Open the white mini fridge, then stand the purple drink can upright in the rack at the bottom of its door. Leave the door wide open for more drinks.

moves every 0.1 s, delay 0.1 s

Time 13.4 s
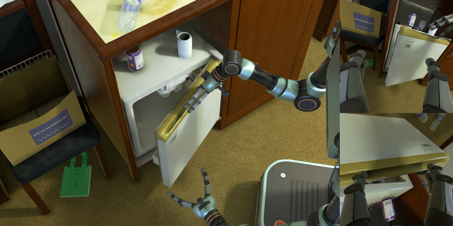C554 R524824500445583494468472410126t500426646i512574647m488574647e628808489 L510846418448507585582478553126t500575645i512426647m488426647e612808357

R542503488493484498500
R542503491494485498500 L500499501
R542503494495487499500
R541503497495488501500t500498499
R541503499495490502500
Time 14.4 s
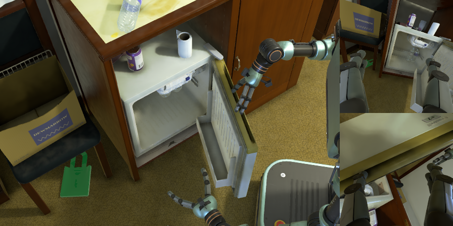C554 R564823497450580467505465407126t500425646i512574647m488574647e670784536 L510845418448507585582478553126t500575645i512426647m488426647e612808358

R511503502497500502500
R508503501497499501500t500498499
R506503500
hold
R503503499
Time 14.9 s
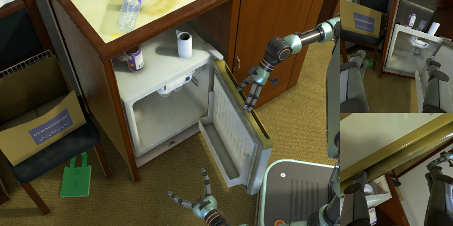C554 R568823498448578466508464407126t500424645i512574647m488574647e672773546 L510846418448507585582478553126t500575645i512426647m488426647e612808358

hold
hold
R502498499499501498500t500509500i500492500m500492500
R502493499500502497500t500513500i500488500m500488500
R501485497502502497500t500512500i500489500m500489500
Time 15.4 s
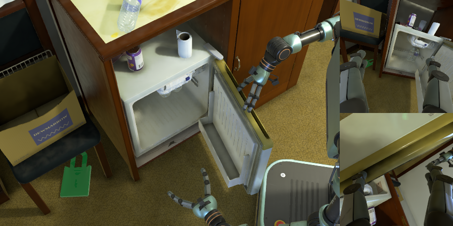C554 R568823498449579466507464407125t500427645i512569647m488569647e671772547 L510846418448507585582478553126t500575645i512426647m488426647e612808358

R499481495505502498500t500507502i500497501m500497501 L501499499
R492484497506503499500t500515503i500490502m500490502
R484488500507505500500t500525502i500482502m500482502
R474494508506506503500t500497499i500500499m500500499
R467499517504507505500t500494499i500503499m500503499
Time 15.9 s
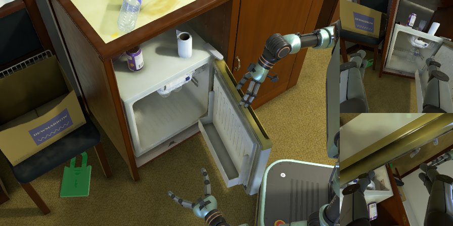C554 R564816498449583475502473404091t500447648i512555649m488555649e667786536 L510846418448507585582478553126t500575645i512426647m488426647e612808358

R463501523504508507500t500486498i500510498m500510498
R461501524505508508500t500495498
R459501524505508508500
R458501523505508507500
R458500523505509507500
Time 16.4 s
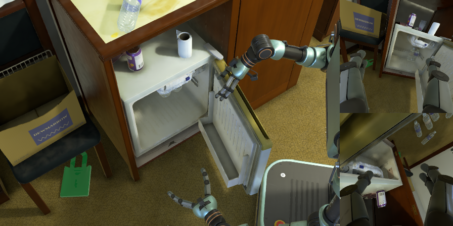C554 R541816510436577491490480403104t500439646i512560647m488560647e650802518 L510846418448507585582478553126t500575645i512426647m488426647e612808358

R458499523506509507500
R457499522506509507500
R457499521506509506500
R458498520506509506500
R456497521506509506500
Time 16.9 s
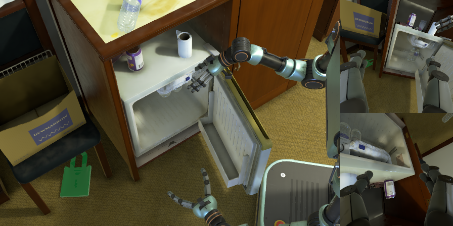C554 R516816523428569509476488404105t500438645i512561647m488561647e630805507 L510846418448507585582478553126t500575645i512426647m488426647e612808358

R457497521506508505500
R457497520506508505500
R458496520507509505500
R460496519507508505500
R464495518506507505500
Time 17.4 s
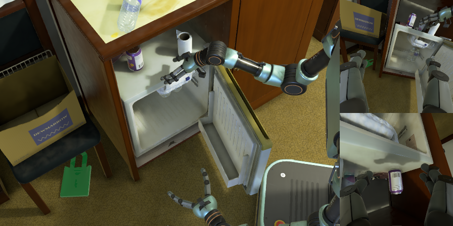C554 R492815534425560528462496407105t500438645i512561647m488561647e609800501 L510846418448507585582478553126t500575645i512426647m488426647e612808358

R472496516505506504500
R480496512504504503500
R487497509503503502500
R493498506
R497499503
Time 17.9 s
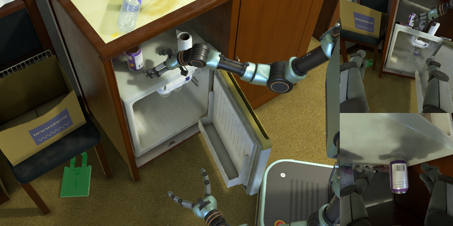C554 R480814540425554537455500410105t500438645i512561647m488561647e600796500 L510846418448507585582478553126t500575645i512426647m488426647e612808357

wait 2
R501499500
hold
R499500500t500506500i500497500m500497500
R492503502t500507500i500496500m500496500
R484506505t500506500
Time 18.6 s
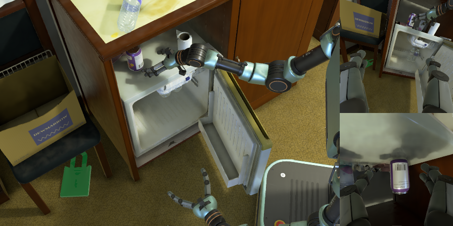C554 R478814541425554538455500411101t500441646i512560647m488560647e598794501 L510846418448507585582478553126t500575645i512426647m488426647e612808357

R477509508t500502500i500496500m500496500
R473509510i500496500m500496500
R475507510i500496500m500496500
R479504510t500502500i500496500m500496500
R485502508t500503500i500496500m500496500
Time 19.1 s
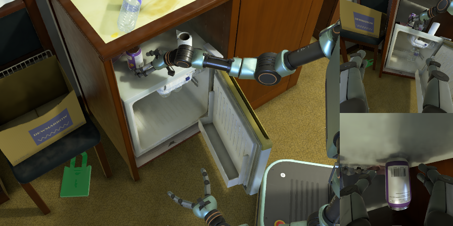C554 R466819545425554538455500411092t500445646i512554647m488554647e587785503 L510846418448507585582478553126t500575645i512426647m488426647e612808358

R490500506t500503500i500496500m500496500
R495499503t500503500i500496500m500496500
Rt500503500i500495500m500495500
Rt500503500i500495500
Rt500503500i500495500m500495500
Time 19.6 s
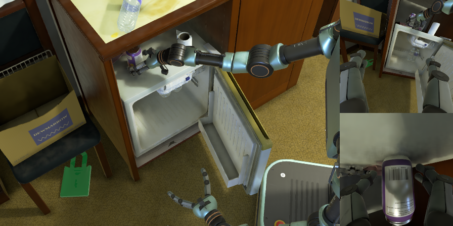C554 R461819548425554538455500411082t500449646i512548647m488548647e581778505 L510846418448507585582478553126t500575645i512426647m488426647e612808357

Rt500503500i500495500m500495500
Rt500503500i500495500m500495500
Rt500503500i500495500m500495500
Rt500504500i500495500m500495500
Rt500504500i500495500m500495500
Rt500504500i500499500m500495500
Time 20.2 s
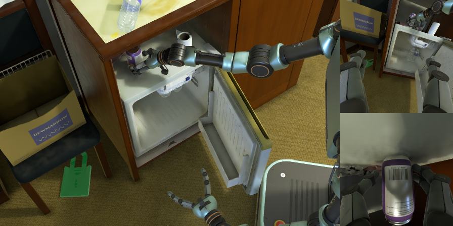C554 R461820548425554538455500411069t500454645i512541647m488541647e581778504 L510846418448507585582478553126t500575645i512426647m488426647e612808357

Rt500505500i500501500m500501500
Rt500505500m500501500
Rt500505500i500501500
Rt500501500i500499500m500499500
Rt500510499i500492499m500491499
Rt500520496i500484497m500483497
Rt500527493i500479496m500478496
hold
Rt500528493i500478496m500478496
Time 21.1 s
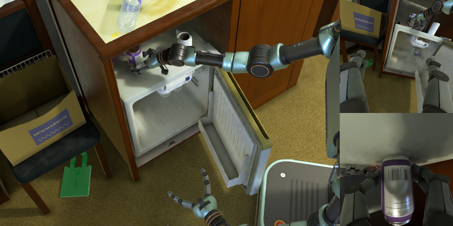C554 R461820548425554538455500411059t500462645i512538646m488538646e581778505 L510846418448507585582478553126t500575645i512426647m488426647e612808357

R502497499
hold
hold
hold
R501492500 L499496502500502501500t500492500i500509500m500509500
R502487499 L497493505500505501500t500488500i500512500m500512500
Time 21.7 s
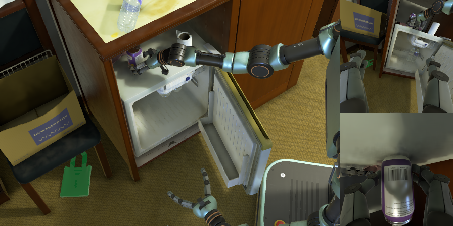C554 R461820548425554538455500411059t500462645i512538646m488538646e581778504 L510846418448507585582478552126t500575645i512426647m488426647e612808358

R505486496 L496490507500507502500t500489500i500511500m500511500
R510487492 L495488509500508502500t500498501i500501501m500501501
R517491488 L495487510500510502500t500490502i500507502m500507502
R522494483500498501500 L494484511500511503500t500500499i500502500m500502500
R527496477500495500500 L494484511500511503500t500499499i500502499m500502499
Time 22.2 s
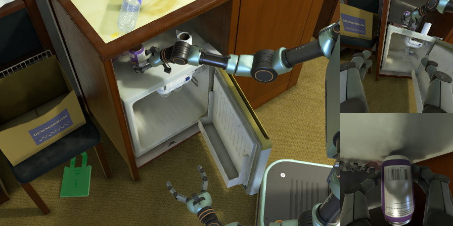C554 R466814544425554538455500411059t500462645i512538646m488538646e589787502 L507840423461505592590482539105t500561647i512439648m488439648e602807359

R530496472500492500500 L493483512500511503500t500501499i500498499m500498499
R531496468500489500500 L494483513500511503500t500487501i500508501m500508501
R528496468500487501500 L495483512499511502500t500497500i500502500m500502500
R526496468500486501500 L494482512499511502500t500491501i500508501m500508501
R524497468500485500500 L494481512500511503500t500507499i500496499m500496499
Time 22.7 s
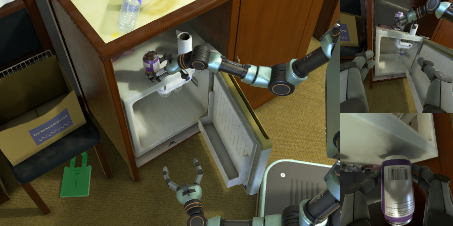C554 R482813528419554523473500404059t500462645i512538646m488538646e607800497 L504831430481505598597486520095t500555647i512444648m488444648e589804363

R522496468500484500500 L495481512500511503500
R521496468500483500500 L496480512500511502500
R520496468500483500500 L497480512499511502500i500497499m500497499
R520496466500483501500 L496478513499512503500
R519496466500484501500 L497479513500511503500
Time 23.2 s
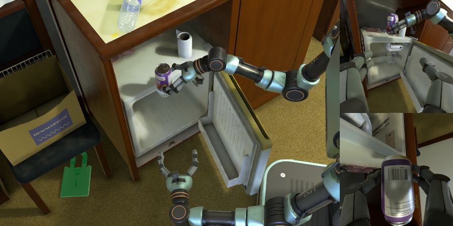C554 R494812510416554498503500400059t500462645i512538646m488538646e618805495 L501821437502505600600491499104t500561646i512440647m488440647e575798369

R518497466500484500500 L497479513500511502500
R517497465499483500500 L498477513500511502500
R517497466499483500500 L499476513500511503500
R516497467500484500500 L500476512500511503500
R515497468500484500500 L500475512500511502500
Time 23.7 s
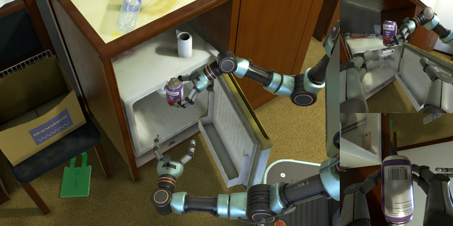C554 R503811491420554473532500405059t500462645i512538646m488538646e624807490 L500809444522505597597496478105t500561646i512439647m488439647e563788375

R514497470500485500500 L501476513500511502500
R512498474499487500500 L502477513500510502500
R511498479499489500500 L502479511500508502500
R509498483500490500500 L502482509499507502500
R507498487500493500500 L502486506499505502500
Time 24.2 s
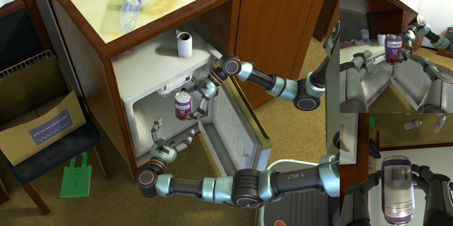C554 R510811476429554454555500416059t500462645i512538646m488538646e624807486 L501798450540506592592499460105t500561646i512439647m488439647e553776382

R504498491500495500500 L503490504500503501500
R503498495
R502498498 L502497501500501500500
R501499499500499500500 L501498500
R501498500
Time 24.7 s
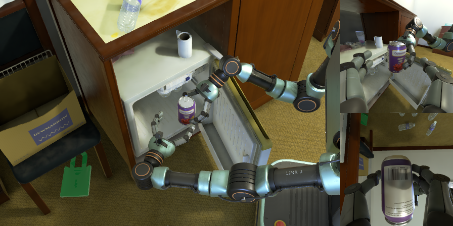C554 R512811472433554450560500420059t500462645i512538646m488538646e624807485 L501794452544507590590500456105t500561646i512439647m488439647e552773383

hold
hold
hold
hold
L503498499
L504497499
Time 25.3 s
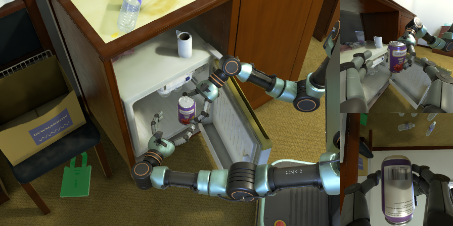C554 R512811472433554449561500420059t500462645i512538646m488538646e624807486 L501794452544507590590500456105t500561646i512439647m488439647e552774383

hold
hold
hold
L506501508t500494500i500505500m500505500
L511503518
L515505525i500505500m500505500
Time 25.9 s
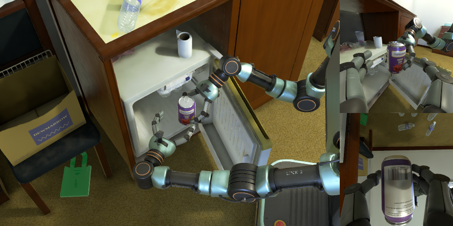C554 R512811472433554449560500420059t500462645i512538646m488538646e624807486 L503795454544507590590500456101t500559646i512441647m488441647e554776385

L516505528i500505500m500505500
L515503526i500505500m500505500
L513502521t500499500i500505500m500505500
L510501516t500498500i500505500m500505500
L507500511t500497500i500505500m500505500
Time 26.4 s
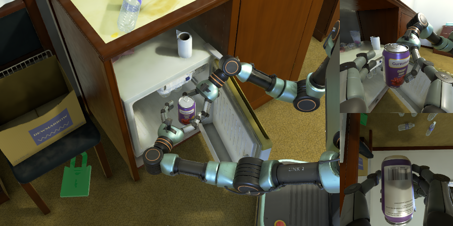C554 R512811472433554449560500420059t500462645i512538646m488538646e624807486 L509797467544507589590500456091t500555646i512448646m488448646e559780391

L504499506t500496500i500505500m500505500
Lt500496500i500505500m500505500
Lt500496500i500505500m500505500
Lt500496500i500505500m500505500
Lt500496500i500505500m500505500
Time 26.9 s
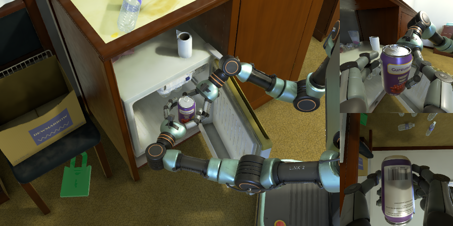C554 R512811472433554449560500420059t500462645i512538646m488538646e624807486 L511798470544507590590500456079t500551646i512455646m488455646e560780393

Lt500496500i500505500m500505500
Lt500496500i500505500m500505500
Lt500496500i500505500m500505500
Lt500496500i500505500m500501500
Lt500496500i500499500m500499500
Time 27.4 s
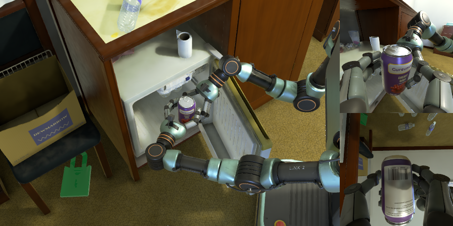C554 R512811472433554449561500420059t500462645i512538646m488538646e624807486 L511798470544507590590500456068t500545646i512461647m488460647e560780393

L502499499t500495500i500499500m500499500
Lt500495500
Lt500495500
Lt500496499i500504500m500504500
Lt500486498i500512499m500512499
Lt500477495i500520497m500520497
R501499500t500521495i500483497m500483497 Lt500474493i500522496m500522496
Rt500507499i500494499m500494499 Lt500472492i500523495m500523495
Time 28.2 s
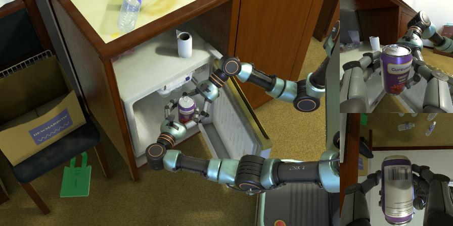C554 R512811472433554449560500420059t500462645i512538646m488538647e624807486 L511798470544507590590500456059t500538646i512461647m488461647e560780393

Rt500499500i500501500m500501500
Rt500498500i500502500m500502500 Li500523495
Rt500497500i500503500m500503500
Rt500496500i500504500m500504500
Rt500488500i500512500m500512500
Rt500482500i500519500m500519500
Rt500475500i500522500m500520500
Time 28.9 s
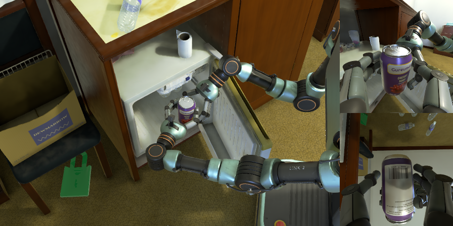C554 R512811472433554449560500420084t500450645i512551647m488551647e624807486 L511798470544507590590500456059t500537645i512462647m488461646e560780393

Rt500475500i500523500m500522500
Ri500515500
Rt500493500i500509500m500510500
Rt500498500
hold
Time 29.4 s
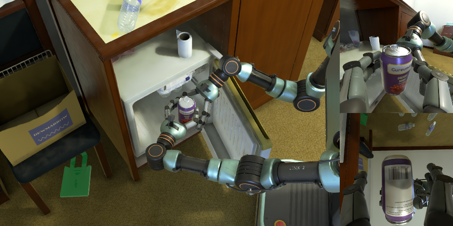C554 R512811472433554449560500420126t500426646i512574647m488574647e624807486 L511798470544507590590500456059t500537645i512462647m488461646e560780393

hold
hold
R502499500
R505498502
R509497506
R515495511
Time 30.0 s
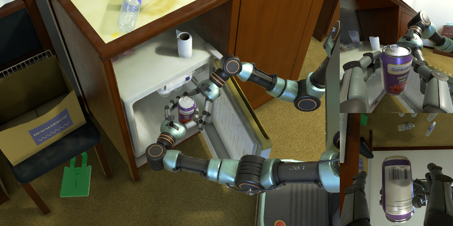C554 R514811474433554449560500420126t500425646i512574647m488574647e626808488 L511798470544507590590500456059t500537645i512462647m488461646e560780393

R519494515
R523489519501500502500
R524484521504499504500
R521480521508497507500 L503502499
R516476520512496510500 L506507498500501500500
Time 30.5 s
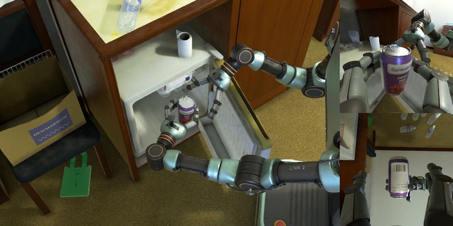C554 R524805483431554451561506421126t500425646i512574647m488574647e635807501 L511798470544507590590500456059t500537645i512462647m488461646e560780393

R512471519514496511500 L509512497500502500500
R508467519514496512500 L512516497500502500500
R503461518513496512500 L515521496500503500500
R499456516513496512500 L518525495500504500500
R496453513513496511500 L522528494500504500500
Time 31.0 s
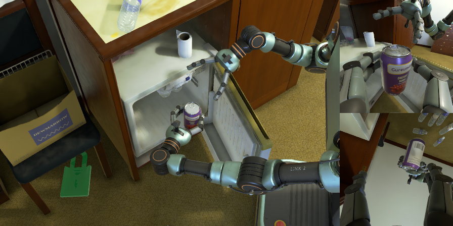C554 R528785495423549459562541433126t500425646i512574647m488574647e640797528 L518809469548507587587500452059t500537645i512462647m488461646e562782392

R494452511513496511500 L527531494500505500500
R493452507512496510500 L529531494500505500500
R493455504510497509500 L530530494500505501500
R493461501508498507500 L532529495500505501500
R495467499507498506500 L533527495500505500500
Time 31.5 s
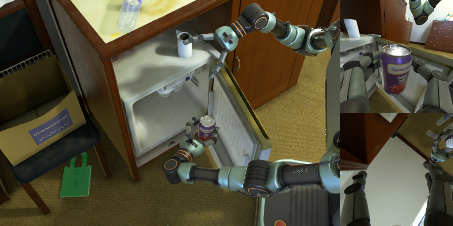C554 R524763499418543463557562446126t500425646i512574647m488574647e631789537 L532825466555507583583500445059t500537645i512462647m488461646e567787392

R496475497505498505500 L534525496500505500500
R498482497503499504500 L534523496500505500500
R499491498502500502500 L531519497500504500500
R501497499 L526515497500504500500
R501499499 L523512497
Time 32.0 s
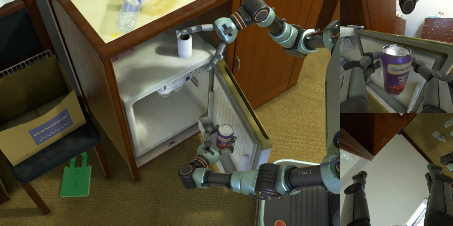C554 R522753498416540464554569452126t500425646i512574647m488574647e622788536 L551839465563507578578500437059t500537645i512462646m488461646e577794393

L518508498500502500500
L514506498500502500500
L509503499
L505501499500501500500
hold
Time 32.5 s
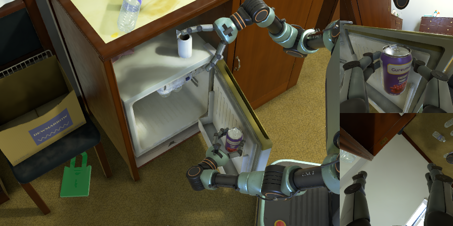C554 R522753498416540464554569452126t500425646i512574647m488574647e622788536 L557843464565507576576499435059t500537645i512462646m488461646e581797393

hold
hold
L501498499
hold
R501502499e499503500 L501502499e499503500
R501507499e499509500 L500507500e499508500
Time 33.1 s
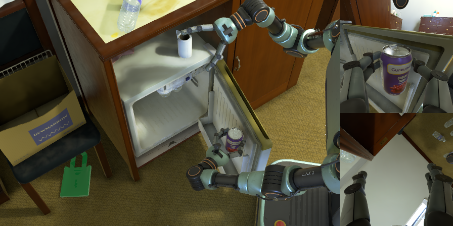C554 R522753498416540464554569452126t500425646i512574647m488574647e622788536 L557843464565507576576499435059t500537645i512462646m488461646e581797393

R501513499e498515500 L500513500e499515500
R501518499e499520499 L500518499e499519500
R501523499e501522499 L501522499e495518500
R501524499e503522498 L501523499e493516500
R500521499e501521499 L500521499e495516500
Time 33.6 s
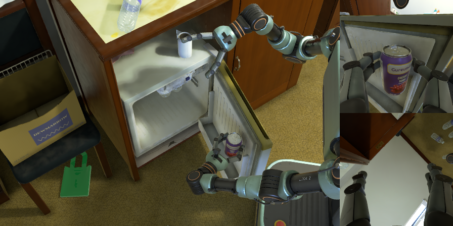C554 R522765498416541464554569452126t500425646i512574647m488574647e623799535 L557854464565507576576499435059t500537645i512462646m488461646e580806393

R501519499e499521499 L500519499e497519500
R501519499e499520500 L500518500e499520500
R501519500e499520500 L501518500e499519500
R501518499e498520499 L501518500e500520500
R501517499e498520499 L501518499e500520500
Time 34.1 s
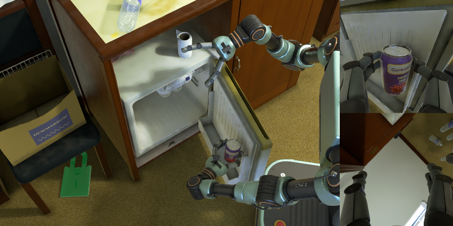C554 R522777498416540464554569452126t500425646i512574647m488574647e623810535 L557866464565507576576499435059t500537645i512462646m488461646e579817393

R501518499e498520499 L501518499e499519500
R500519499e499520499 L501518499e499519500
R500518499e499520499 L500517500e499518500
R501517499e498519500 L500517499e500519500
R501518499e499520500 L500518499e499520500
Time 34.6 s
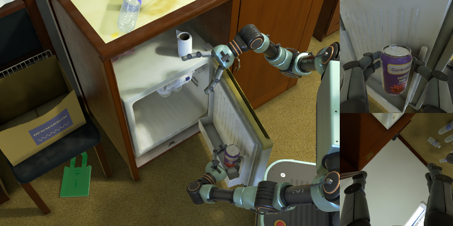C554 R522787498416540464554569452126t500425646i512574647m488574647e623821535 L557877464565507576576499435059t500537645i512462646m488461646e579828393

R501518499e498520500 L500518499e500521500
R501517499e498520500 L500517500e501521500
R501515499e496519500 L501515500e505524500
R501510500e495514500 L501509500e506519500
Le502509500
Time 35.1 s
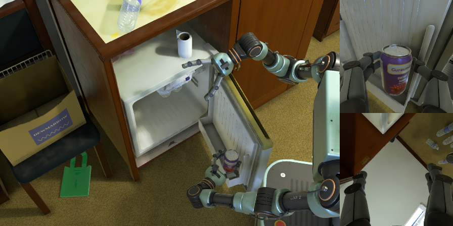C554 R522796498416540464554569452126t500425646i512574647m488574647e622831536 L557886464565507576576499435059t500537645i512462646m488461646e581840393

R501500499
hold
hold
hold
L502501502
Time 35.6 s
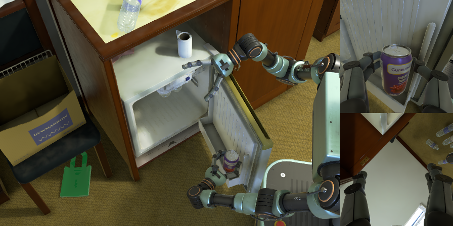C554 R522796498416540464554569452126t500425646i512574647m488574647e622831536 L557886464565507576576499435059t500537645i512462646m488461646e581840393

L504504506
L504506508
L504507508
L504505507
L504503505501501500500
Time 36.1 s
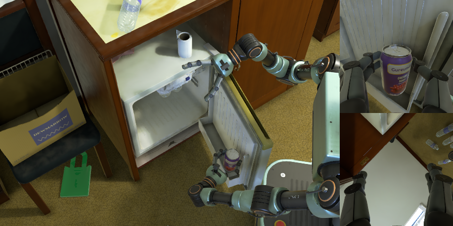C554 R522797498416540464554569452126t500425646i512574647m488574647e622832536 L559890468565507576576499435059t500537645i512462646m488461646e577837395

L502502503
hold
hold
hold
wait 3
L500499500
